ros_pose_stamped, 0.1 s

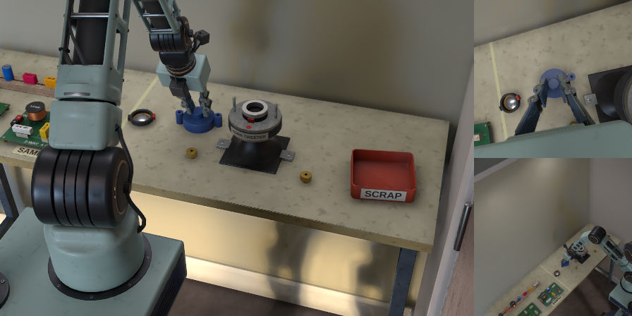R 625 75 50, 42 1 -91, 2 -100 0, 25. Base. Camera -527 -402 944, 72 24 -64, 30 -95 -2
pose: {position: {x: 0.6247, y: 0.0755, z: 0.0503}, orientation: {x: -0.976, y: -0.010, z: -0.216, w: 0.004}}
gripper: {position: 0.0255}
base: {forward: 0.0000, left: 0.0000, turn_left: 0.000}

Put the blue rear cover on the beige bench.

pose: {position: {x: 0.6247, y: 0.0755, z: 0.0483}, orientation: {x: -0.976, y: -0.010, z: -0.216, w: 0.004}}
gripper: {position: 0.0387}
